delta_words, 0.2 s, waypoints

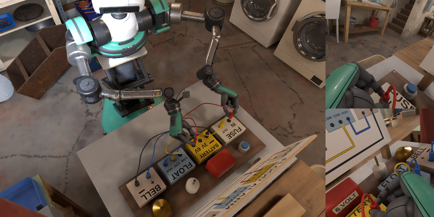R 136 884 432, 72 61 -32, -41 1 -91, 1, tips 16 36 125, 16 58 126, 7 46 62, -10 43 55, -22 42 50. L 315 885 564, 8 62 -78, -99 0 -10, 1, tips 16 -35 124, 17 -58 126, 6 -45 62, -10 -43 56, -22 -42 50. Base. Camera 982, 1 83 56, 100 -1 0

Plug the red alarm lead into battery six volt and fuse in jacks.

R right 0 tipaway 0 close 1t502516495i502484494m500500501r500500500l501500500 L right 0 tipaway 0 close 1t502485495i502516494m500500501r500500500l501501501 B500500500
